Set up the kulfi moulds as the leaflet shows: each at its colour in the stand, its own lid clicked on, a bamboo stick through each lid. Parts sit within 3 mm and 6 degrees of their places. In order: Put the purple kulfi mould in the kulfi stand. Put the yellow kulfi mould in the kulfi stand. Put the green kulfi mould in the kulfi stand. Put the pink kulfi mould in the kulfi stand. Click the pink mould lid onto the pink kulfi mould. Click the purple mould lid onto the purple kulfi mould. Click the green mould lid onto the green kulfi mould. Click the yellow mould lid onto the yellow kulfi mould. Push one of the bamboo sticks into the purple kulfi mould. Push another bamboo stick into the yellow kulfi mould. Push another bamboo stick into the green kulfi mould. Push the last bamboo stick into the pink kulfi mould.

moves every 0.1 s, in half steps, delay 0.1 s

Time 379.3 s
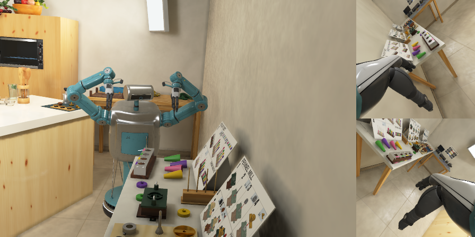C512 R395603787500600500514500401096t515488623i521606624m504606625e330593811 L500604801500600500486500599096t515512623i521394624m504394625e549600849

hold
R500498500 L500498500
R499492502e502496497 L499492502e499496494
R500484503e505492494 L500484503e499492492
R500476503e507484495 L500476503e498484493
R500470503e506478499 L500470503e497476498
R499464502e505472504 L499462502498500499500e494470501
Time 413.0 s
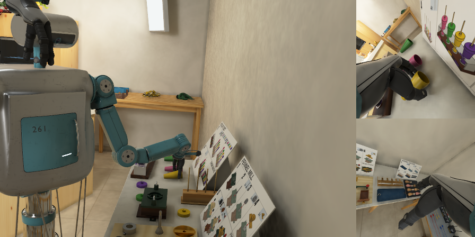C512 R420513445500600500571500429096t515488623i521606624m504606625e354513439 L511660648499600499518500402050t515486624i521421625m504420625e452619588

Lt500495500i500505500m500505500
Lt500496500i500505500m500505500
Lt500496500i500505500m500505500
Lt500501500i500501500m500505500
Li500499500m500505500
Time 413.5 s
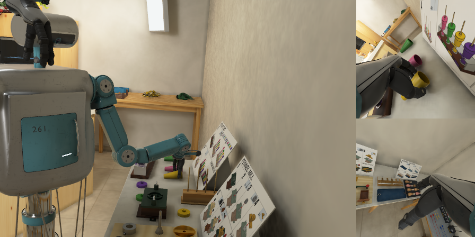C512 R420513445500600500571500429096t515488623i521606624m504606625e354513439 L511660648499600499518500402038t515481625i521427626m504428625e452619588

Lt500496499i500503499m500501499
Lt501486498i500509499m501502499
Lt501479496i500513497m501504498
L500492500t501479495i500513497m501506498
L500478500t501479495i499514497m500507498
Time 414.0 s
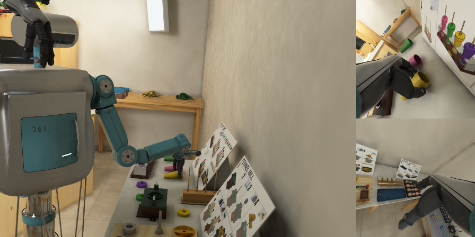C512 R420513445500600500571500429096t515488623i521606624m504606625e354513439 L511660648499600499518500402036t515479624i521428625m504430625e452619588

L496458502501502496500
L489438504499506489500
L481432505493510479500t502480495
L475436509491514473500e466512501
L473444512492516468500e461514505
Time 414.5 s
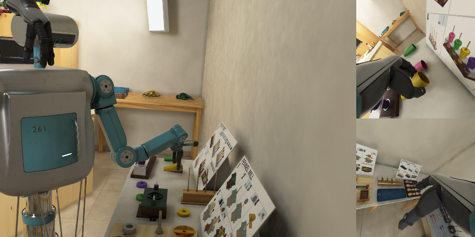C512 R420513445500600500571500429096t515488623i521606624m504606625e354513439 L510648648507600497514496401035t515479624i521428626m504430625e450620587

L472448513491518465500e461512505
L470452512491518465500e462510503
L469458514491516465500
L466466514490516467500
L465470516490518467500
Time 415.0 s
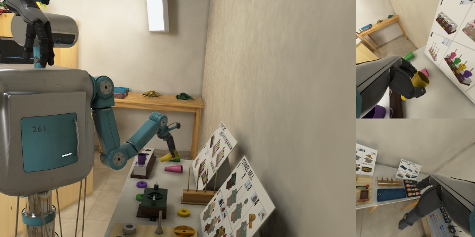C512 R420513445500600500571500429096t515488623i521606624m504606625e354513439 L502633651539591485494486401035t515479624i521428626m504430625e438623588

L465474516491518465500
L464478517491518465500
L462484519491518465500e469504507
L462486519490516464500e489502501
L461490518489516466500e488500506
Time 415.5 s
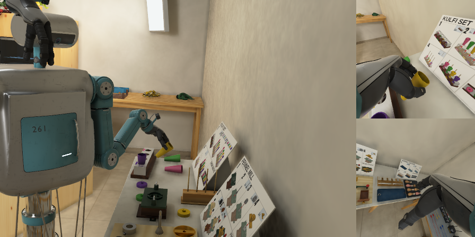C512 R420513445500600500571500429096t515488623i521606624m504606625e354513439 L493627656561573470473484405035t515479624i521428626m504430625e429624590

L461490518491518465500
L460492519491518465500
L458496521491518465500
L458498521491518465500
L456500521489518466500
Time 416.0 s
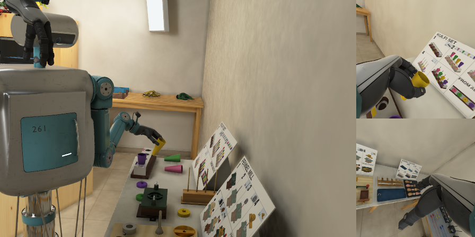C512 R420513445500600500571500429096t515488623i521606624m504606625e354513439 L483624660574549454454488412035t515479624i521428626m504430625e422624596

L453504524489518466500
L449510526491518465500
L447516525492514468500
L452520523493512474500
L460520519496510482500
